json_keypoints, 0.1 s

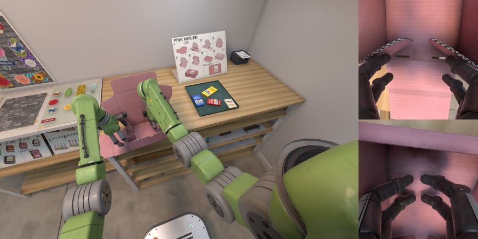R 612 -59 835, 2 0 -100, -98 -20 -2, 10, tips 18 -14 144, 18 12 144, -18 12 143, -18 -12 144. L 580 112 869, 10 -25 -96, -99 -7 -8, 87, tips 18 51 147, 18 -52 146, -18 -52 147, -18 51 147. Base. Head -19 50. Camera 105 -23 1465, 61 -21 -76, -32 -95 0
{"right": {"points": [609.6, -59.2, 954.6, 627.0, -56.3, 834.9, 597.5, -62.3, 834.3], "thumb": [18.4, -14.5, 144.0], "index": [18.4, 11.6, 143.6], "middle": [-18.4, 11.8, 143.4], "ring": [-18.4, -12.2, 143.8]}, "left": {"points": [568.4, 141.3, 984.9, 527.0, 107.9, 864.7, 633.4, 115.4, 873.7], "thumb": [18.0, 51.1, 146.6], "index": [18.4, -52.0, 146.4], "middle": [-18.4, -52.1, 146.6], "ring": [-18.4, 51.5, 146.7]}, "base": [0.0, 0.0, 0.000], "head": [-0.329, 0.869]}

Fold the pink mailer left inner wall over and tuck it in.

{"right": {"points": [610.0, -60.1, 944.5, 635.3, -54.7, 824.4, 584.1, -65.5, 824.6], "thumb": [18.4, -25.0, 148.0], "index": [18.4, 24.6, 147.6], "middle": [-18.4, 23.8, 147.4], "ring": [-18.4, -24.6, 147.8]}, "left": {"points": [572.6, 106.3, 984.6, 529.4, 72.2, 865.3, 636.4, 79.3, 872.9], "thumb": [18.4, 51.9, 146.6], "index": [18.4, -52.1, 146.5], "middle": [-18.4, -52.4, 146.6], "ring": [-18.4, 51.8, 146.6]}, "base": [-0.2, -0.1, 0.000], "head": [-0.328, 0.869]}
